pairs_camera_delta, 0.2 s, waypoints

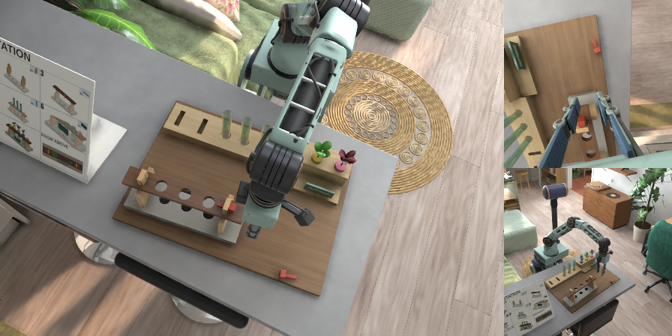R 7 119 837, -11 43 90, -25 86 -44, 37. Base. Camera 974, 10 -44 -89

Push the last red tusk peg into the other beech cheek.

position x=+28 y=+43 z=+17 rotation rx=+0.1 ry=-0.9 rz=-2.9
